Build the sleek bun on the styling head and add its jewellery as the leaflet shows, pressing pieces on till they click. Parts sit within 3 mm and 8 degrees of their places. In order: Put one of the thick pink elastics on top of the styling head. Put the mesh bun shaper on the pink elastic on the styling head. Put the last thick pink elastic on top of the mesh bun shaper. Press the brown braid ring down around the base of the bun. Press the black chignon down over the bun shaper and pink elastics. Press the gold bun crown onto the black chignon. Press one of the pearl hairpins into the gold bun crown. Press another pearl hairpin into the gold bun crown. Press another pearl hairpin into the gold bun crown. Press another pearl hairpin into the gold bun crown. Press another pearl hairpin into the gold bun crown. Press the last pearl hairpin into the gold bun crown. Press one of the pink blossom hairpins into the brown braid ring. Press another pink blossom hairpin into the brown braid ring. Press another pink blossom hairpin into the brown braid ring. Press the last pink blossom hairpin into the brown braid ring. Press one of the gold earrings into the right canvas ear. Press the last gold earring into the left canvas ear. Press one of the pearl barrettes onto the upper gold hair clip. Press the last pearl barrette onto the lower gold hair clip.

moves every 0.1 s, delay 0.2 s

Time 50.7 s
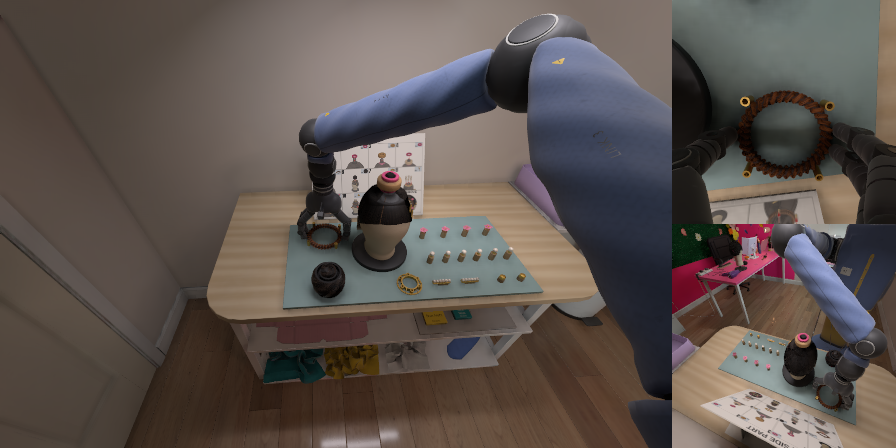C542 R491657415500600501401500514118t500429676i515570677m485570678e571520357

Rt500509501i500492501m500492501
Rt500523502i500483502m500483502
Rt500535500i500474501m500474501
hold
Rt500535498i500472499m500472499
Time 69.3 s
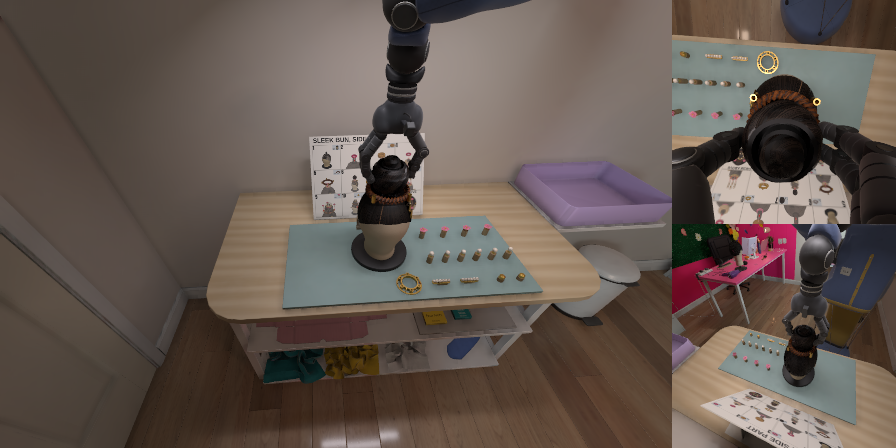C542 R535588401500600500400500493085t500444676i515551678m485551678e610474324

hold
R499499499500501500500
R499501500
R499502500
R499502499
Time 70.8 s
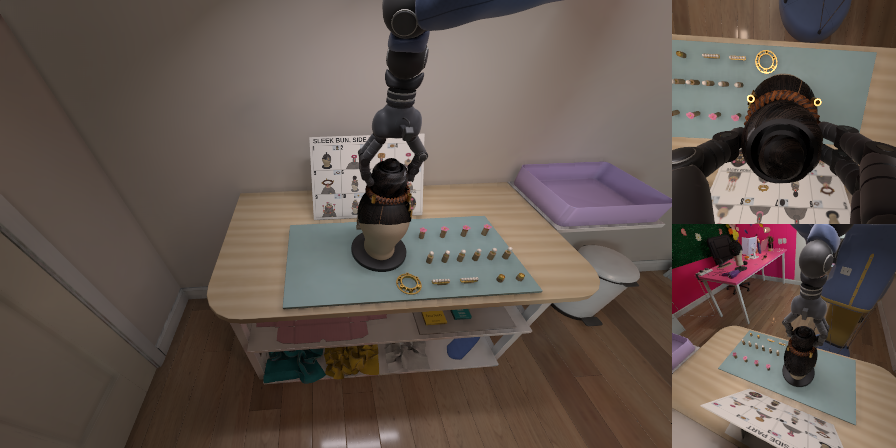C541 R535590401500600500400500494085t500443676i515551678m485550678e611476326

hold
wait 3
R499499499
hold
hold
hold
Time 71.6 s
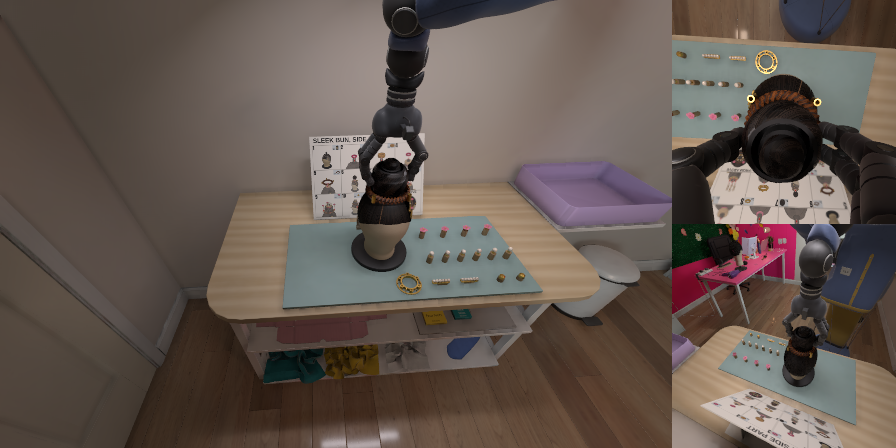C542 R534590401500600500400500494085t500443676i515551678m485550678e611476325

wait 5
Rt500518499i500486499m500486499
Rt500502500i500499500m500499500
Rt500499500i500501500m500501500
Rt500497500i500502500m500502500
Rt500497500i500503500m500503500
Rt500494500i500508500m500508500
Rt500496500
Rt500499500i500505500m500505500
Rt500502500i500501500
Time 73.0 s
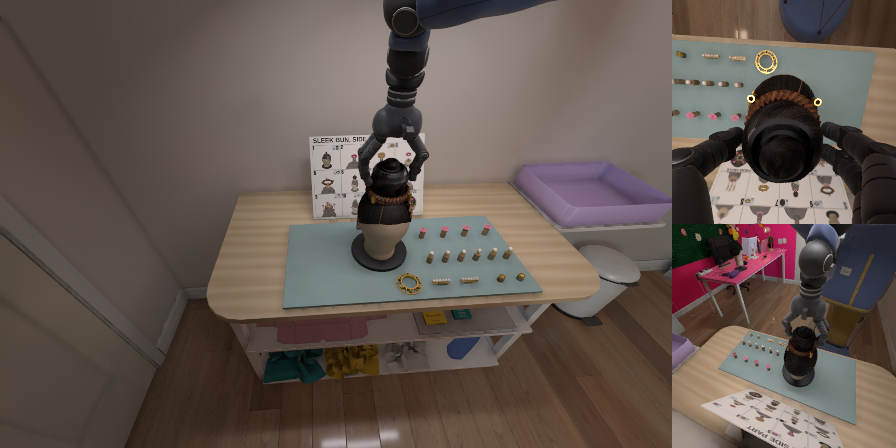C542 R535590401500600500400500494098t500437676i515558678m485557678e611476325

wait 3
R499496499
R499492499
R499486500
R499482500
R499480499
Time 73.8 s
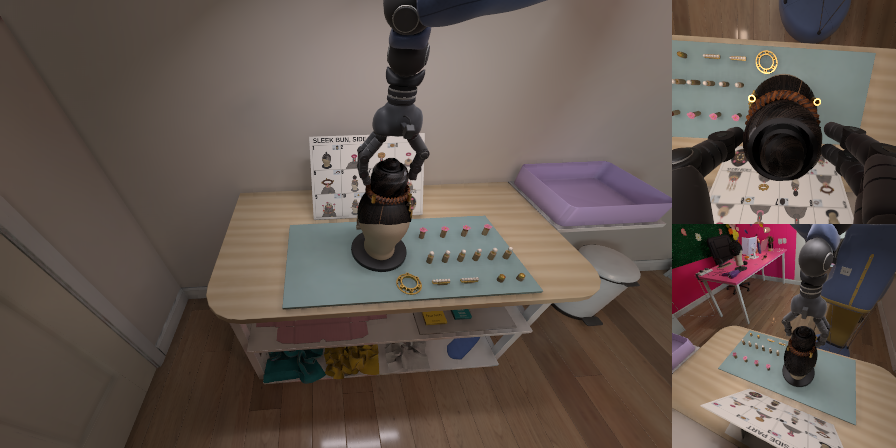C542 R535589400500600500400500494099t500438676i515560678m485560678e611475324

R499483499
R498487499
R498493500
hold
R499499499
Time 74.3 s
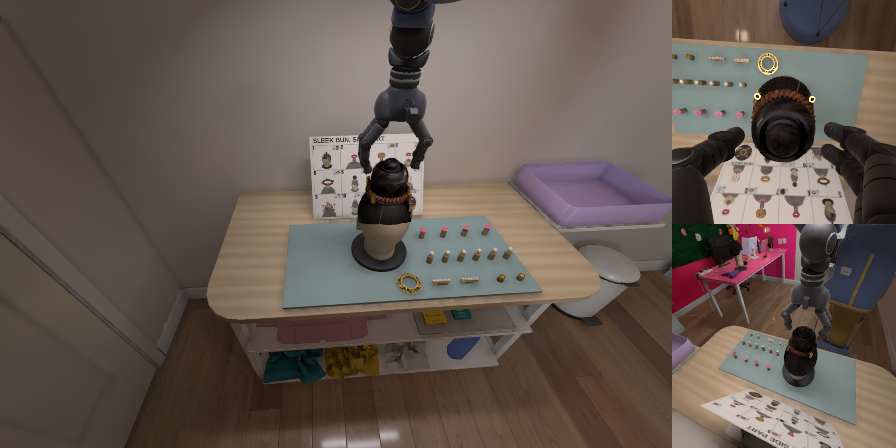C542 R535581401500600500400500494099t500438676i515560678m485560678e611472322

hold
hold
R498489497t500504500i500496500m500496500
R498480494t500511500i500489500m500489500e498490492
R499477486500499500500t500507500i500494500m500494500
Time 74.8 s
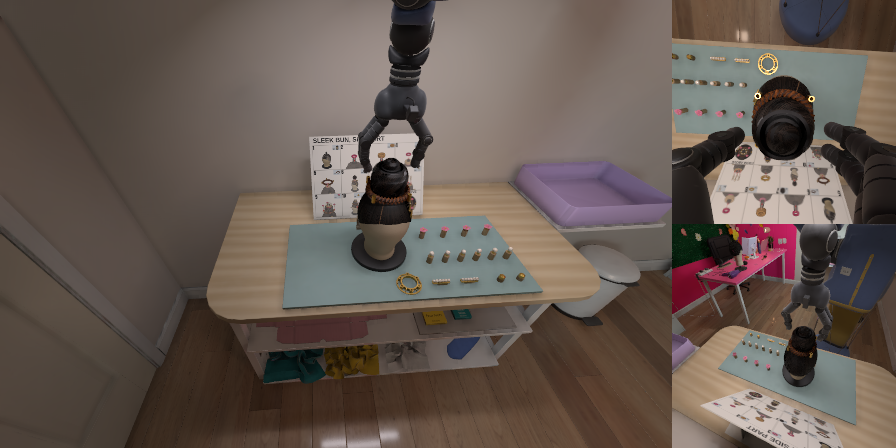C542 R535580401500600500400500494099t500438676i515560678m485560678e610471322

R501483479t500500501
R504491474500499500500t500500501i500496500m500496500
R506501470500498500500t500505500i500495500m500495500
R509513466t500519498i500487499m500487499e524504489
R511523465499497500500t500503499i500499500m500499500
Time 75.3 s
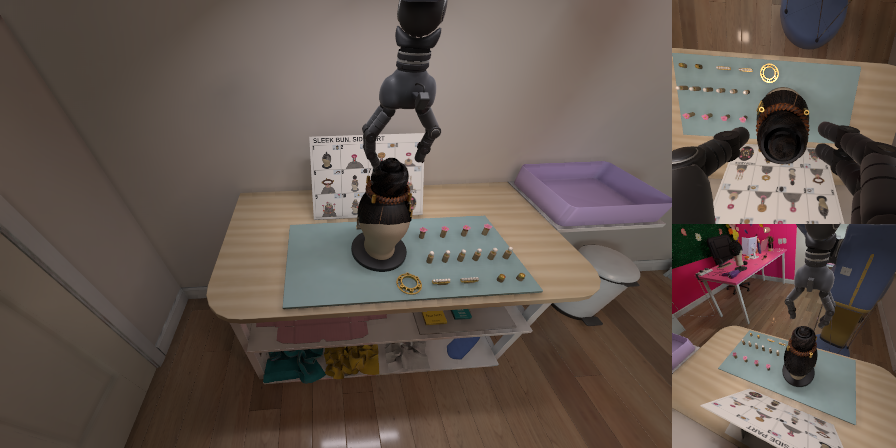C542 R536572391500600501400500492084t500445677i515551678m485551678e614466315

R513533467499497500500t500498500
R513539470499497500500
R513544474499497500500e523522502
R512545478500497500500e519522504
R510547482500496500500e517525507
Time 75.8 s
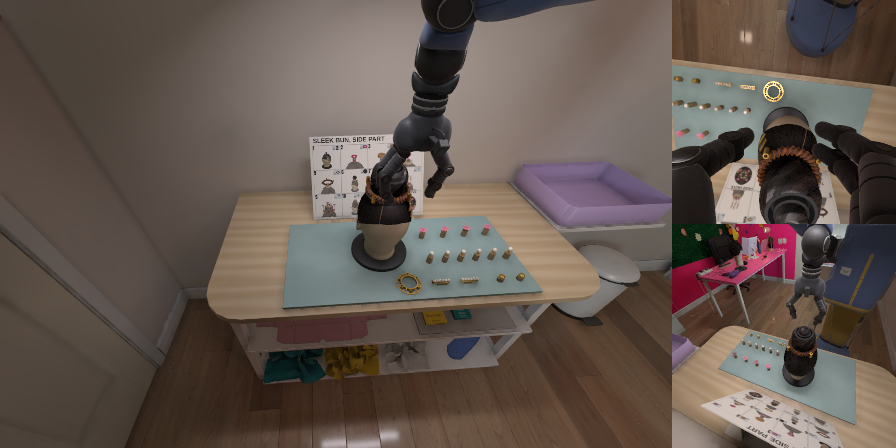C542 R543589375500600500401500487076t500450676i515549678m485549678e627472311

R510549485500496500500e516529510
R509550488500497500500e513530512
R509550491500497500500e511530513
R508551494500497500500e509532515
R507550498500497500500e506532516
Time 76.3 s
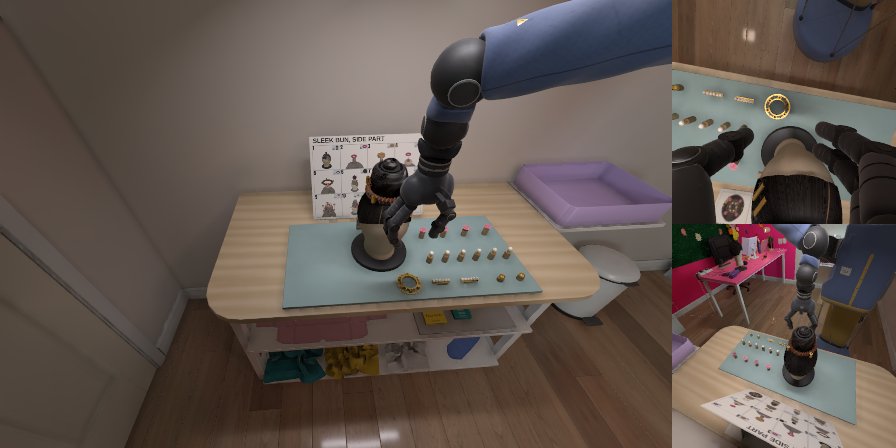C542 R549615367500600500402500481076t500450676i515549678m485549678e635484315

R504547500e504531516
R503544502501498500500e502530515
R501536504501498500500e501526513
R500532504501498500500e500523512
R499525502
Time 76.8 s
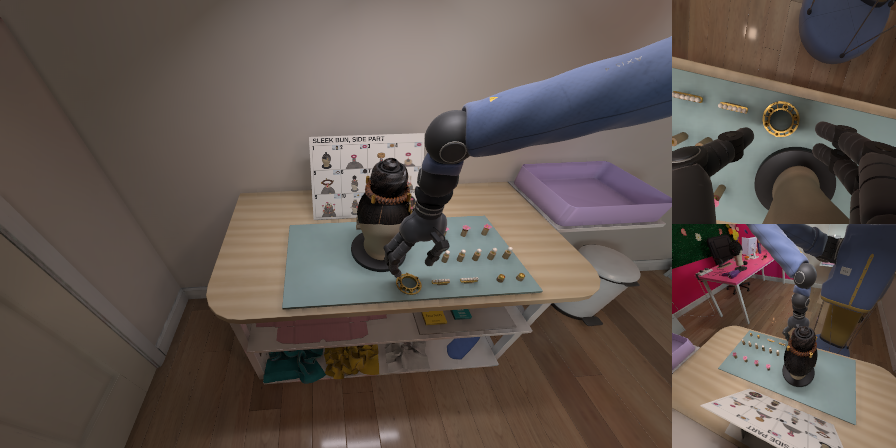C542 R552642367500600499403500476076t500450676i515549678m485549678e637502325

R499518501
R499509501
hold
R499499499
hold
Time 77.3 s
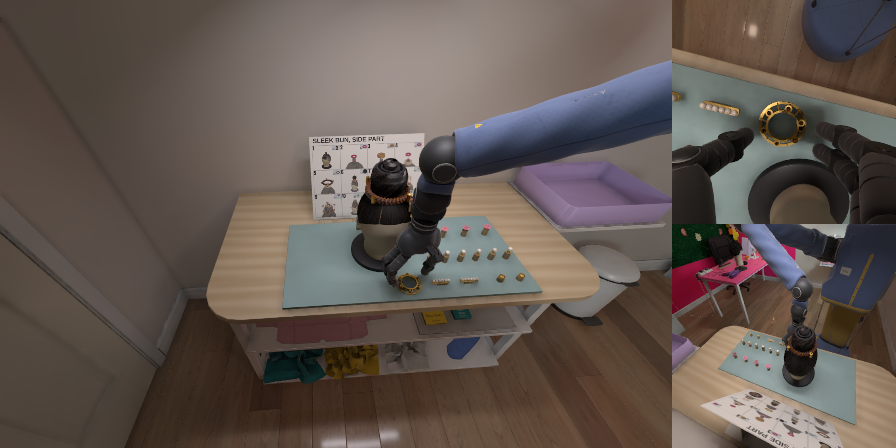C542 R552651369500600500403500475076t500450676i515549678m485549678e636508328

hold
R500501500
R500503500500501500500
R500504500
R500504501500501500500
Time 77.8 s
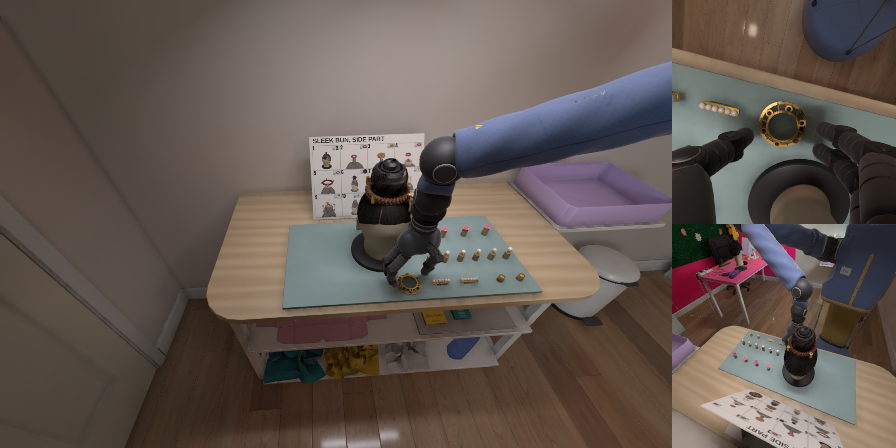C542 R552651369500600500403500475076t500450676i515549678m485549678e636509328

R500504501
R500504500500501500500
R499504499
R499504500
R499504500
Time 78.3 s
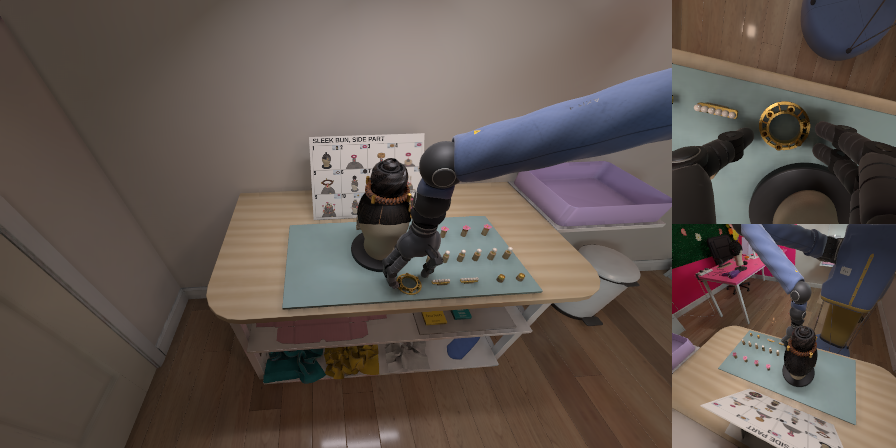C542 R553654369500600500403500477076t500450676i515549678m485549678e636511329

R499504499
R499504499
R499504499
R499499499
hold
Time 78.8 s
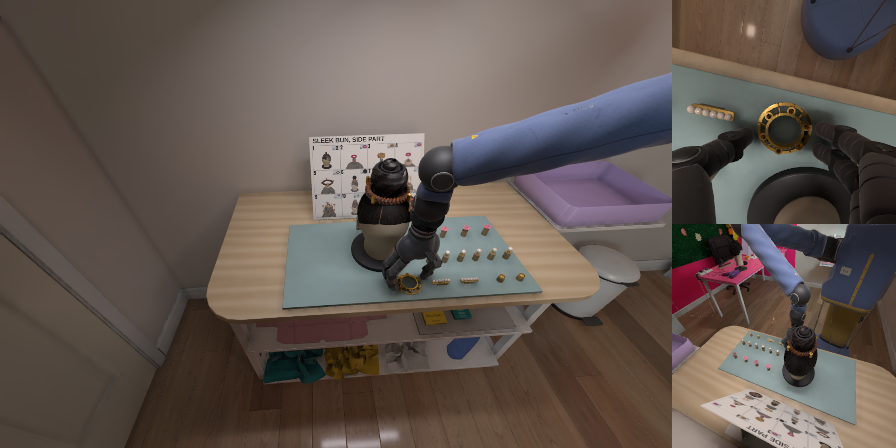C542 R553657369500600500403500477076t500450676i515549678m485549678e636513330

hold
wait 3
R499499500t500504500i500496500m500496500
Rt500505500i500495500m500495500
Rt500505500
Rt500505500i500495500m500495500
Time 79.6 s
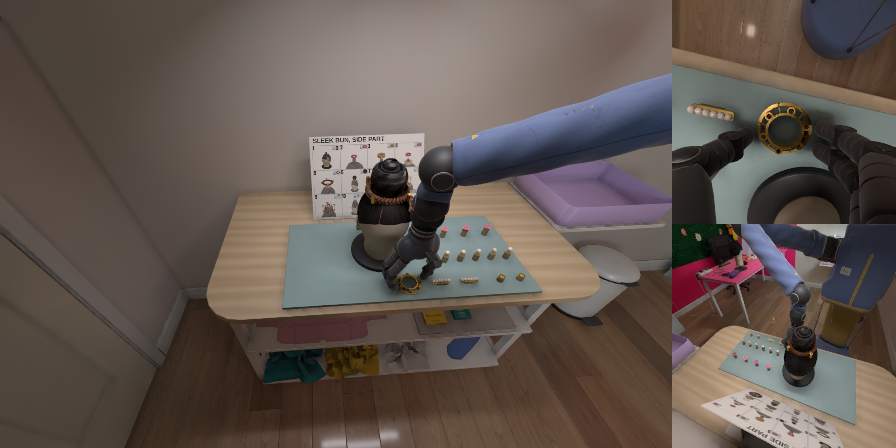C542 R553657369500600500403500477072t500452677i515547678m485547678e637513330

Rt500505500i500495500m500495500
Rt500505500i500495500m500495500
Rt500505500i500495500m500495500
Rt500505500i500495500m500495500
Rt500501500i500500501m500495500
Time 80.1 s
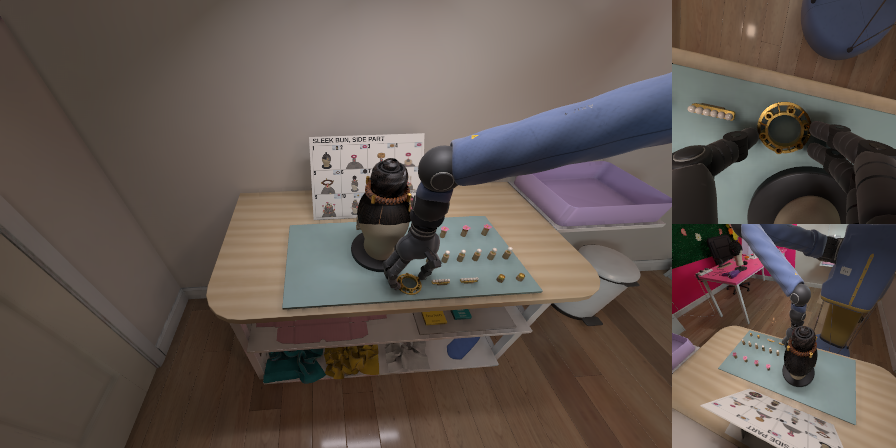C542 R553656369500600500403500477062t500457677i515541678m485541678e636513330

Ri500501500m500495500
Rm500495500
Rm500495500
Rm500495500
Rt500503500i500498500m500499500
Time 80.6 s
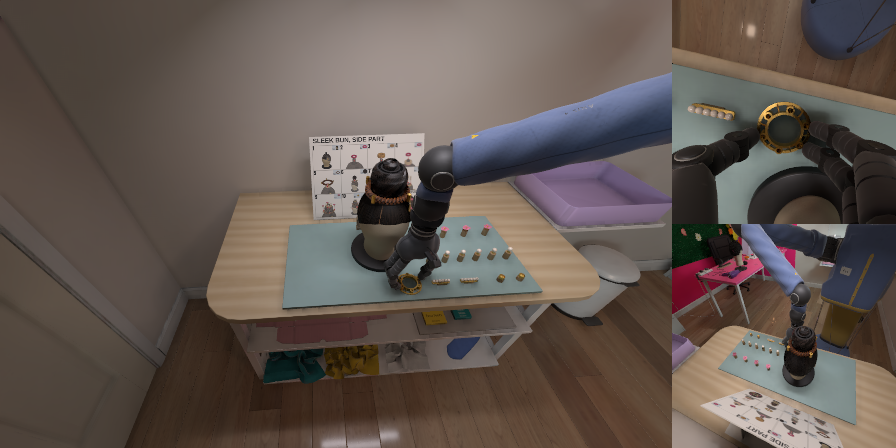C542 R553656369500600500403500477058t500457677i515541678m485534678e636513330

Rt500509498i500494499m500495499
Rt500515497i500490498m500491498
Rt500515497i500489498m500490497
Rt500514497i500489498m500488497
Ri500489498
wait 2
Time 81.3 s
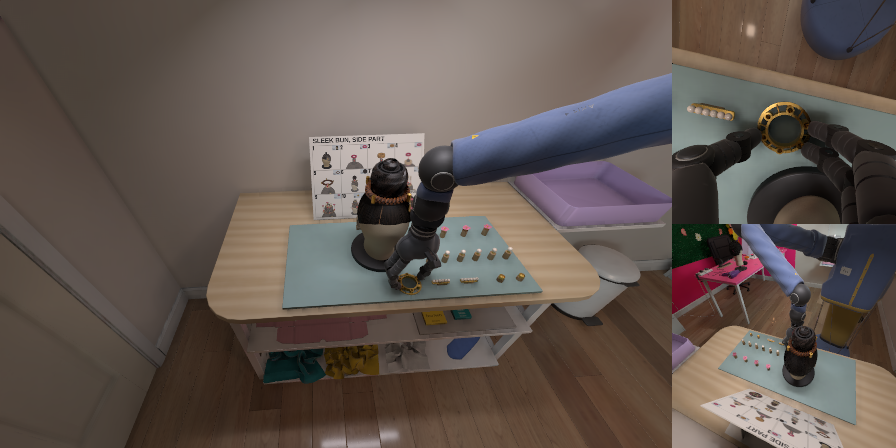C542 R553656369500600500403500477053t500460676i515539678m485533678e637513330

R499488499
R499475498500501499500
R498461497500503500500e503477488
R498454495500504500500e504472484
R497447496500505500500t500513498i500490499m500489498e504470482
R496445496500506499500t500508499i500492499m500493499e502471482
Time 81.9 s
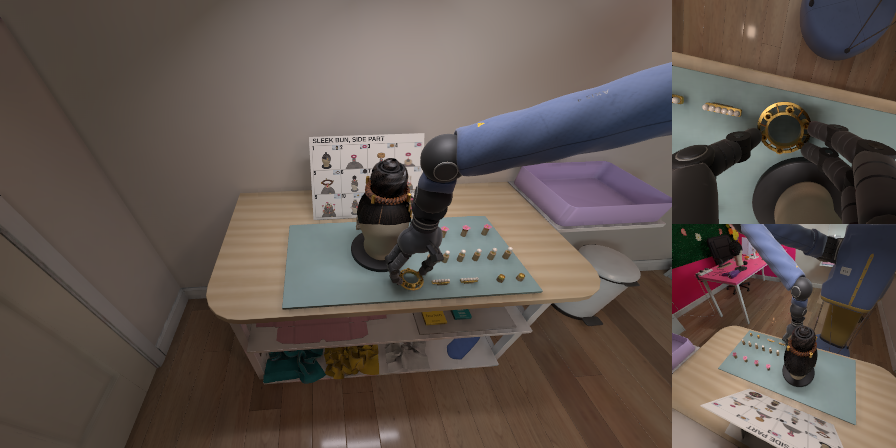C542 R552648369500600500402500479050t500462676i515537677m485532678e637507327

R495444499499507499500t500497503i500501502m500503503e500471483
R496464500499505500500t500498503i500499502m500501503e500482489
R498486501t500499502i500499502m500500502
R499499500t500503501i500497501m500496501
Rt500504500i500496500m500495500
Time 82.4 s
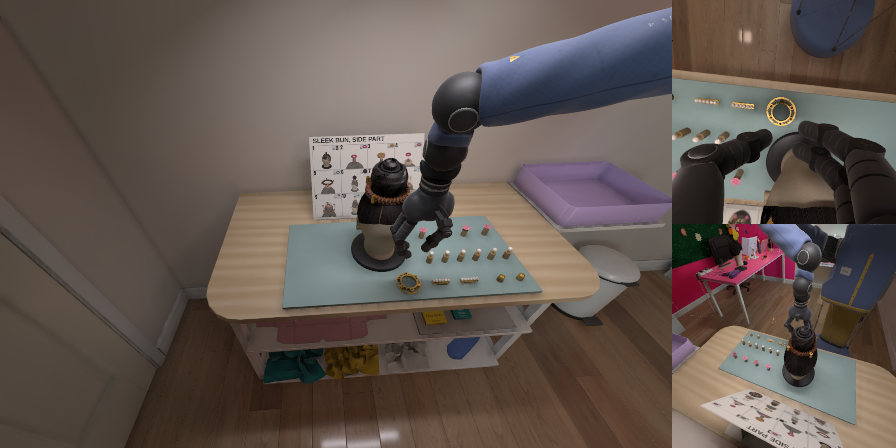C541 R551622368500600501401500489030t500473676i515528677m485523678e638492318

Rt500504500i500495500m500495500
Rt500505500i500495500m500494500
Rt500504500i500495500m500495500
Rt500504500i500495500m500495500
Rt500504500i500495500m500494500
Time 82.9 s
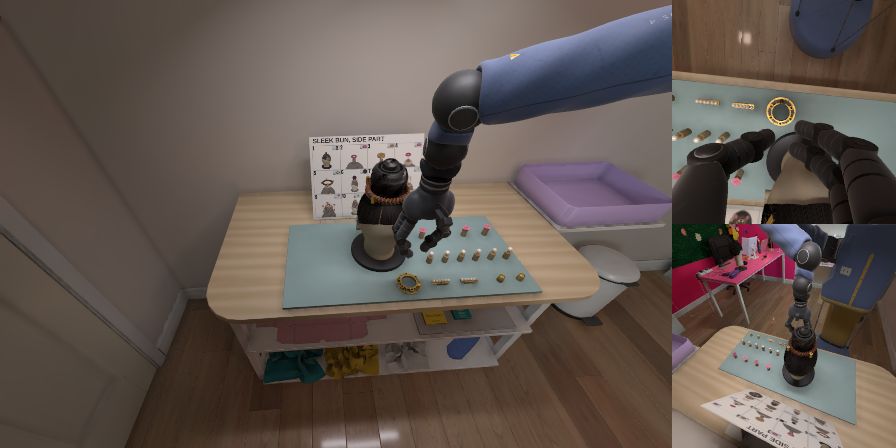C542 R551622368500600500401500489018t500478676i515522678m485516678e638492318

Rt500504500i500495500m500495500
Rt500504500i500495500m500495500
Rt500504500i500495500
Rt500504500i500495500
R499497499t500496500i500503500m500509500
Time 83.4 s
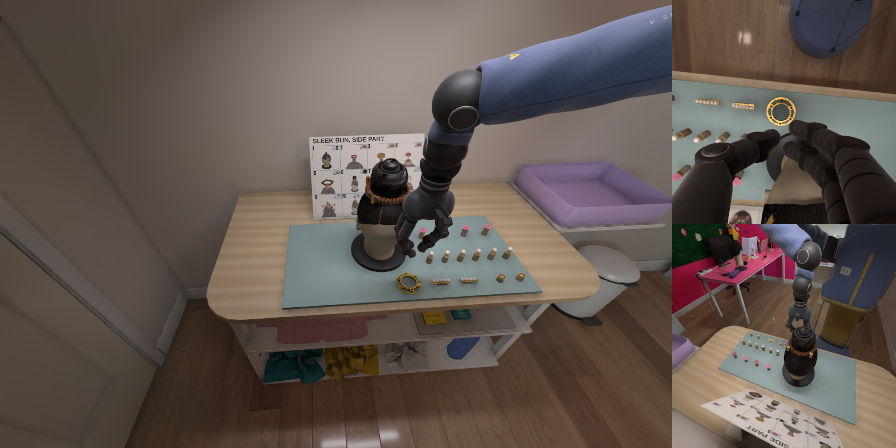C542 R551622368500600500401500489005t500484676i515515678m485509678e638492318

R501492498t500487500i500513500m500518500
R504486497500499500500t500479500i500522500m500525500
R509488494500498500500t500475500i500526500m500527500
R512496491500497500500t500475500i500526500m500526500
R513507491500497500500
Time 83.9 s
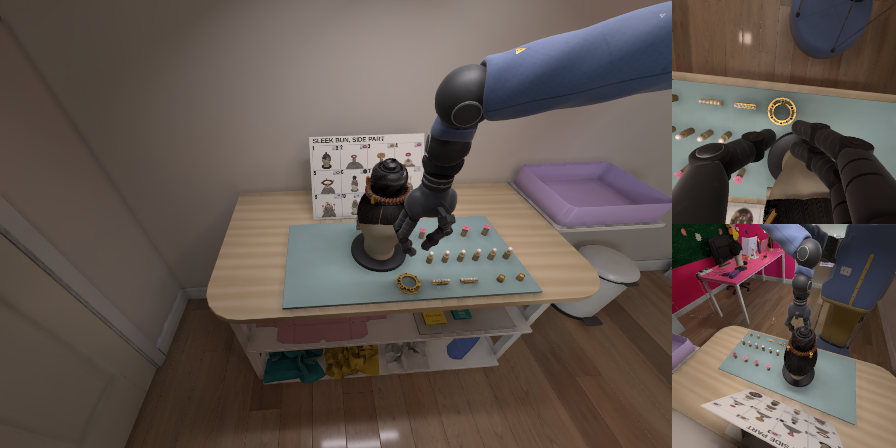C542 R552619367500600500401500489025t500475676i515523678m485523678e639491316

R511517493500496500500e509510498
R505529497500494499500
R499537501500493499500
R493541505500492500500t500499500i500501500
R489539508500492500500e491524522
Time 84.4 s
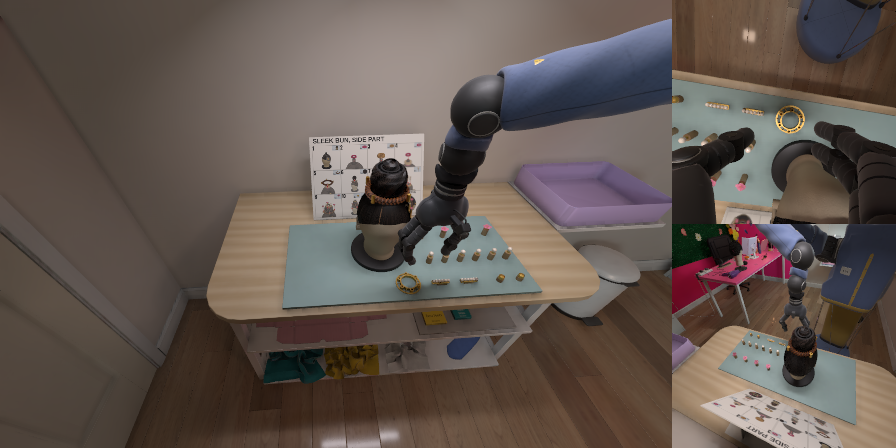C541 R558625364500600500402500481075t500450676i515548678m485548678e643494315

R488535509501493500500e486521522
R489530509501495500500e488520519
R492523506501497500500
R496518503
R498509501501499500500
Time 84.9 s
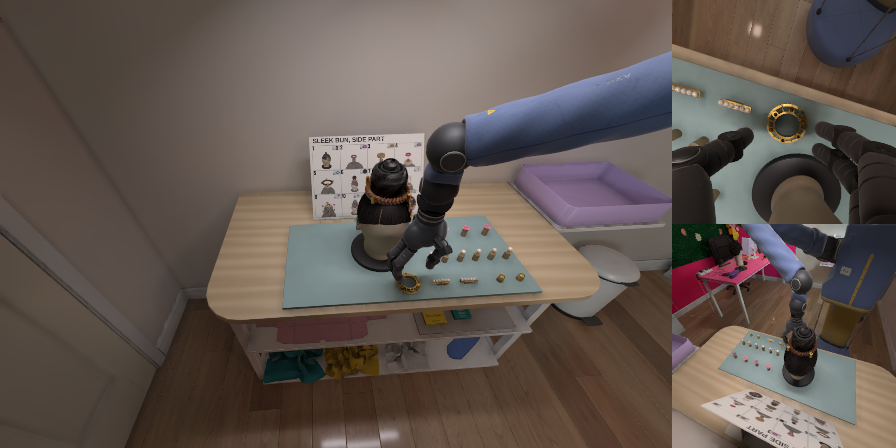C542 R554645368500600499405500469076t500450676i515548678m485548678e638505326

R499503499
hold
hold
hold
R499501500
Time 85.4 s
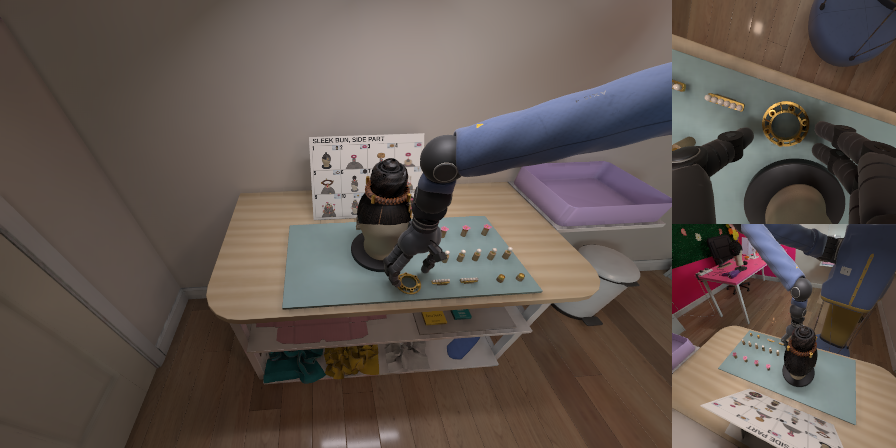C542 R553651369500600500405500467076t500450676i515548678m485548678e637509328

R498503500
R498504500
R498504500
R498504500
R498504499
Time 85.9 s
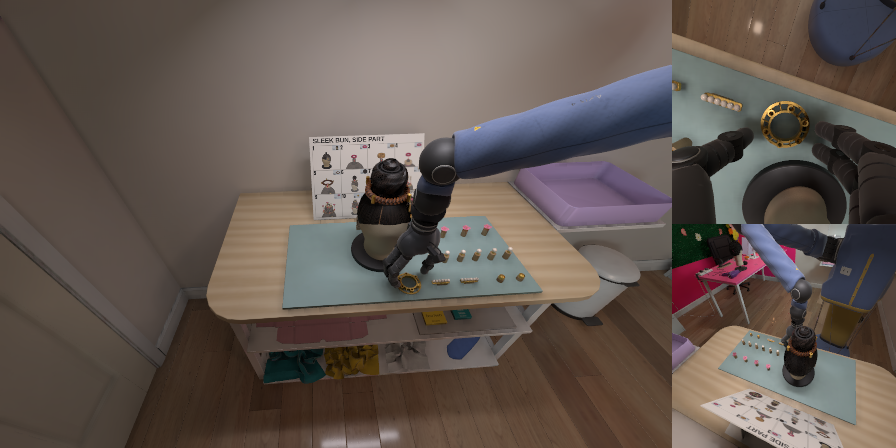C542 R552652370500600500405500467076t500450676i515548678m485548678e636510329

R499505499
R499505499
R499505500
R499504500
R499504499
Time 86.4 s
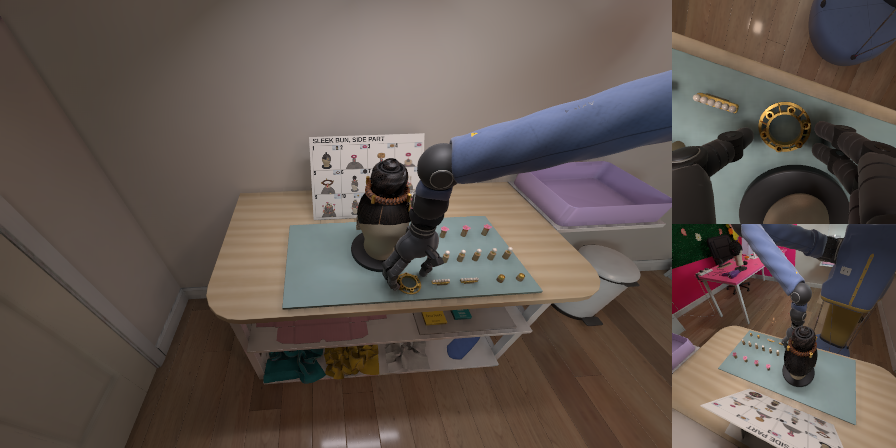C542 R552656370500600500405500467076t500450676i515548678m485548678e636512330

R499499499
Rm500501500
hold
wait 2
Ri500501500
Rt500502500i500499500m500498500
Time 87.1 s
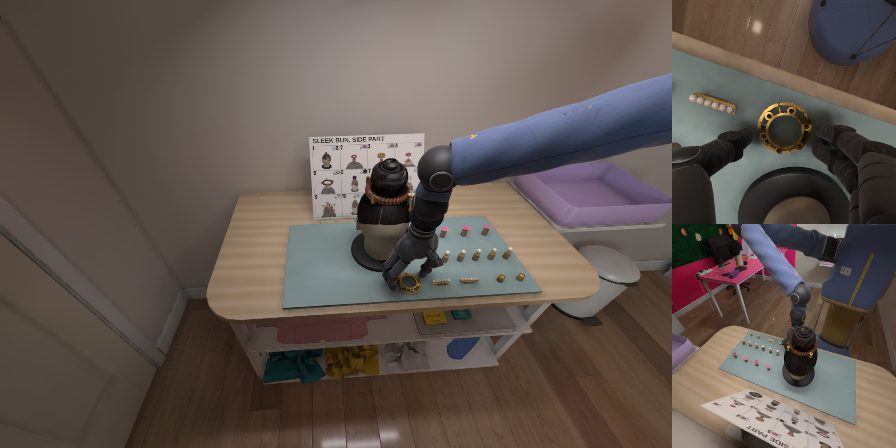C542 R552656370500600500405500467076t500450676i515548678m485549678e636513330

Rt500505500i500495500m500495500
hold
Rt500505500i500495500m500495500
R499499500500500500500t500505500i500495500m500495500
Rt500505500i500495500m500495500
Rt500505500i500495500m500495500
Rt500505500i500495500m500495500
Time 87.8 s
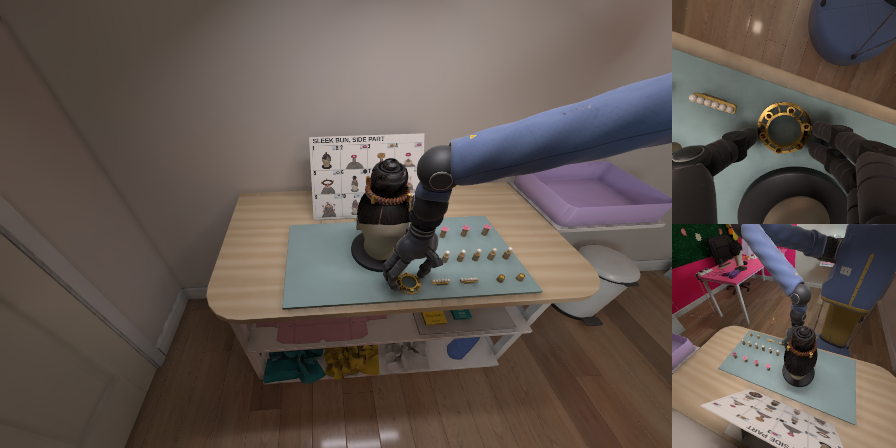C542 R552656370500600500405500467065t500456677i515544678m485543678e636513330

Rt500499500i500499500m500495500
Rt500499500m500495500
R499499499m500495500
Rm500495500
Rt500502500i500498500m500499500
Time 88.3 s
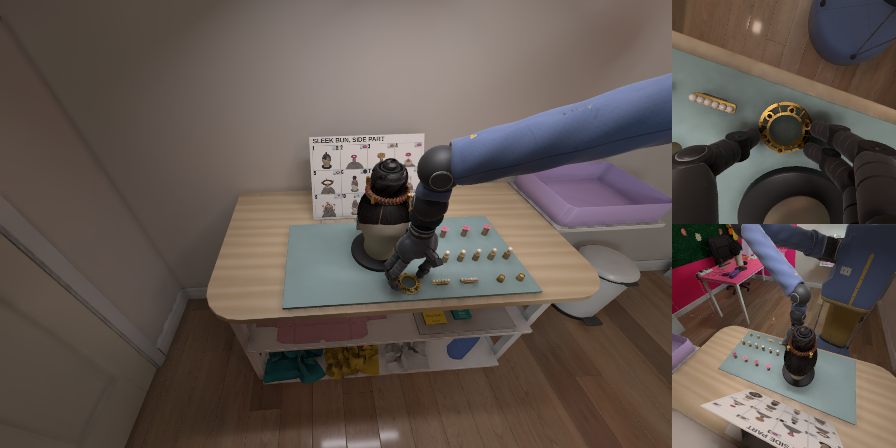C542 R552656370500600500405500467058t500458677i515542678m485536678e636513330

Rt500505499i500496499m500497499
Rt500508499i500494499m500495499
Rt500509498i500494499m500494498
Ri500494499m500493498
hold
Rt500508499i500493499m500493499
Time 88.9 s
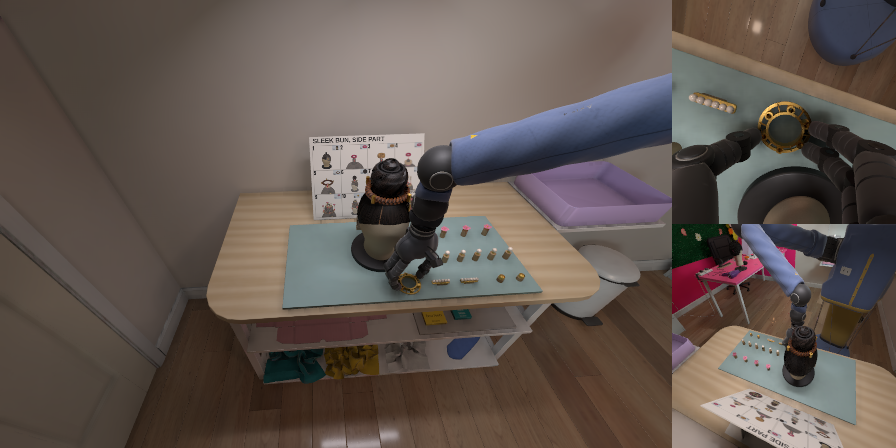C542 R552656370500600500405500467055t500460676i515540678m485534678e636513330

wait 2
R499488499
R499475499500501500500
R499462498500503500500
R499455496500505500500e504474485
R498448497500506500500e503468482
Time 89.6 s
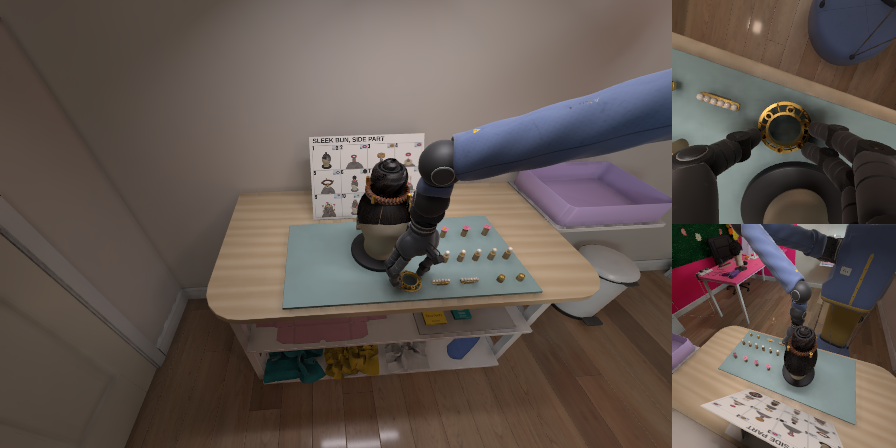C542 R552652370500600500405500468054t500460677i515540678m485534678e637511328

R497445498499507500500e502469482
R496444499499508499500e501472483
R495444501499509499500e499472484
R494444503499509500500e497472484
R493443505500510500500e495472485
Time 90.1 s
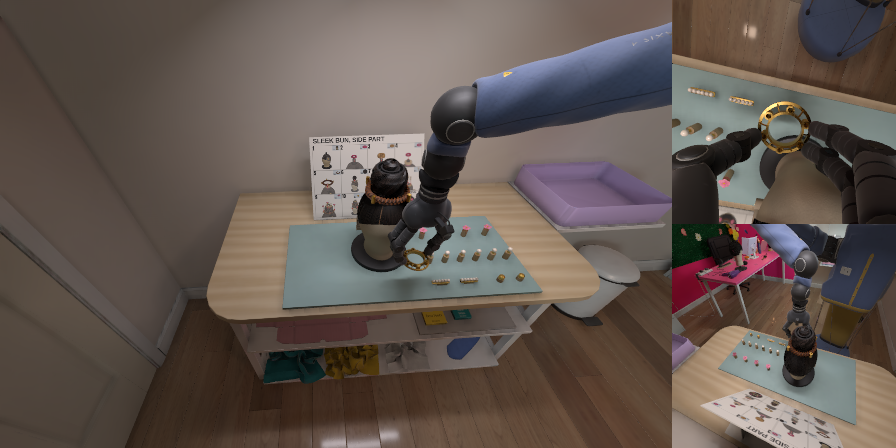C542 R552626369500600500402500479054t500460677i515540678m485534678e639495319

R492444507500510499500e492475488
R491445510499510499500e489476490
R490447514499510500500e486477492
R489447517499510500500e479468490
R488449521500510500500e471463490
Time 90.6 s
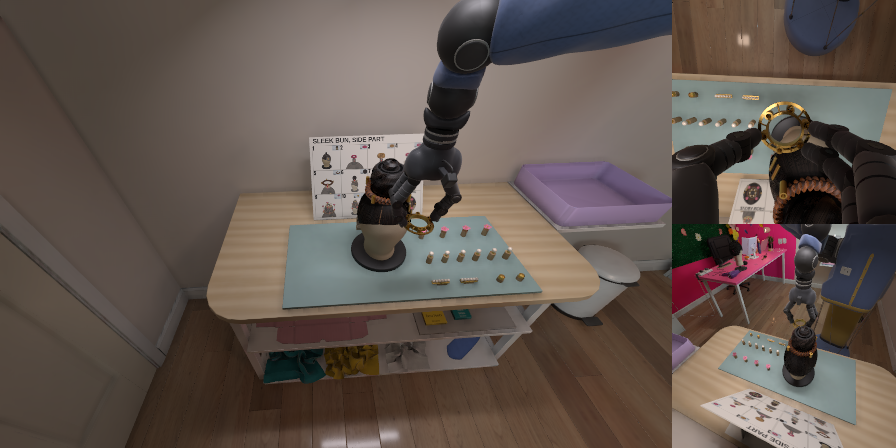C541 R548597372500600500400500497054t500460677i515540678m485534678e635480312

R486451525500510499500e469468494
R485457530500509499500e469481503
R484465534500508500500e464482506
R485477536500507500500e461481507
R486488534500505500500e465490512
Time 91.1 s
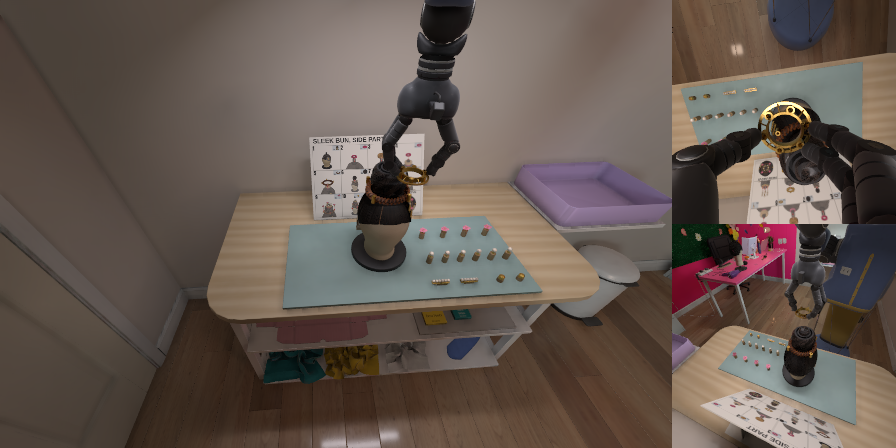C541 R543571384500600500401500515054t500460677i515540678m485534678e621464309

R488501529501504500500e476503517
R491511523501504500500
R495516514
R497516506501502499500
R498509501
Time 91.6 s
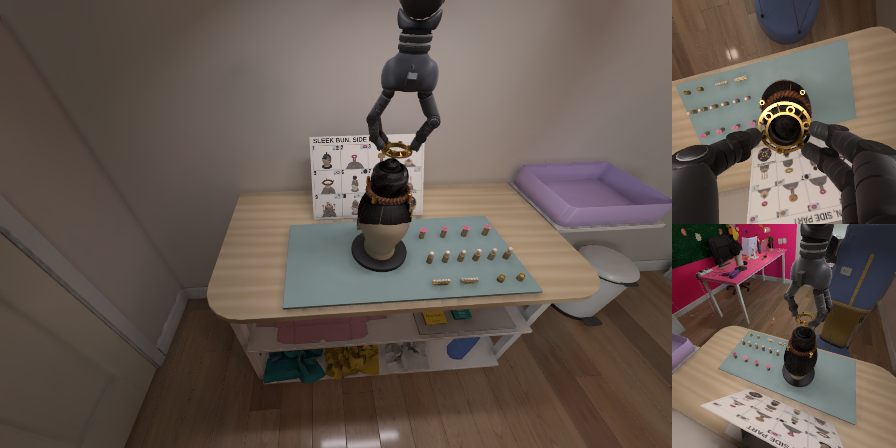C542 R537567401500600499403500524054t500460677i515540678m485534678e606461314

R497502499501500500500
R498499499
hold
hold
R499501499
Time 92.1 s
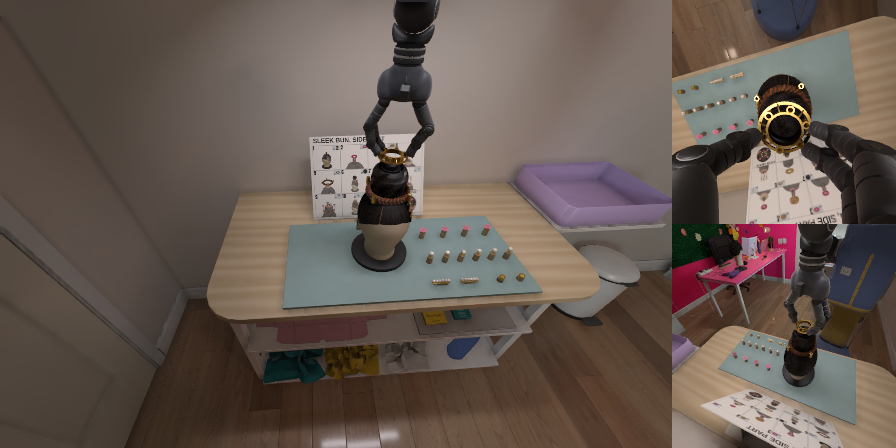C542 R536572403500600500403500526054t500460677i515540678m485534678e605463317

R498503499500501500500
R498504498
R499504498500501500500
R499503499
R499503499
